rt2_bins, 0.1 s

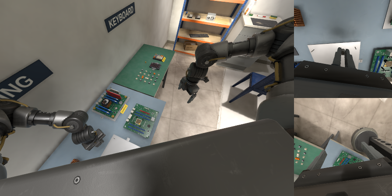R 441 -339 272, 0 0 -100, -99 -13 0, 110. L 286 262 115, 0 1 -100, 61 -79 -1, 12. Base. Camera 118 -14 814, 53 -11 -84, -20 -98 0

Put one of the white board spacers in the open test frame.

0 128 128 128 128 128 128 0 126 123 127 128 126 128 255 128 128 128
